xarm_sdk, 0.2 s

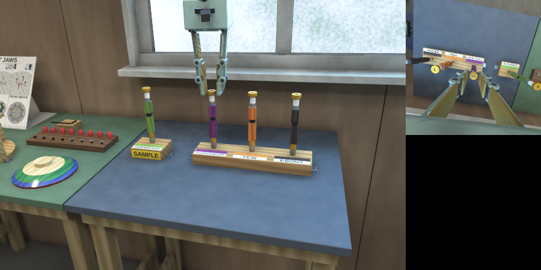R 819 -220 235, 0 0 -100, 100 2 0, 34. Base. Camera 562 721 515, 27 -87 -41, -96 -28 -5
arm.set_servo_cartesian([819.4, -220.5, 235.1, -179.8, -0.1, 91.2])
arm.set_gripper_position(164)
base.move(0.0, 0.0, 0.0)

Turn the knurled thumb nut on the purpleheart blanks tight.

arm.set_servo_cartesian([819.7, -220.4, 235.1, -179.8, -0.1, 110.7])
base.move(0.1, 0.0, 0.0)
